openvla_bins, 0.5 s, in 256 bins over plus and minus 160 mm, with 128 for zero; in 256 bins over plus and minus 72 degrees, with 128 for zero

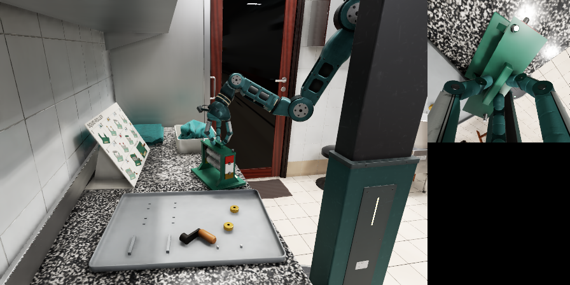R 17 -6 1068, -3 94 33, 88 -13 45, 26, tips 0 -20 153, 18 11 153, -20 11 152. Base. Camera 1358, 1 -94 -33

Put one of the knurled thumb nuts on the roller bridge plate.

128 130 128 128 128 128 58 128 128 129 127 128 128 130 127 128 128 128 128
